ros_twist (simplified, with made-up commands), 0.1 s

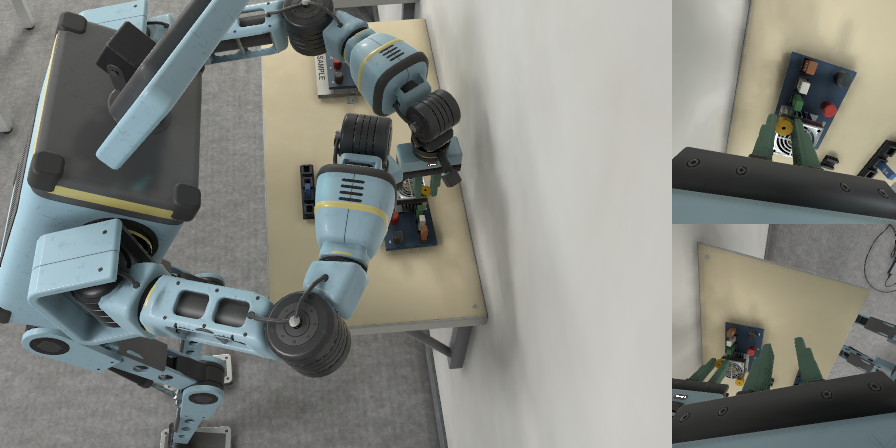R 467 -113 182, 1 0 -100, -89 -45 -1, 29. L 594 22 73, 0 0 -100, -100 -8 0, 20. Base. Camera 386 -881 1272, 2 57 -82, 100 -8 -3

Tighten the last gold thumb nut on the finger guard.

right_twist: {linear: {x: 0.000, y: 0.000, z: 0.000}, angular: {x: 0.00, y: 0.00, z: 0.00}}
right_gripper: {position: 0.029}
left_twist: {linear: {x: 0.000, y: 0.000, z: 0.000}, angular: {x: 0.00, y: 0.00, z: 0.00}}
left_gripper: {position: 0.000}
cmd_vel: {linear: {x: 0.000, y: 0.000}, angular: {z: 0.00}}
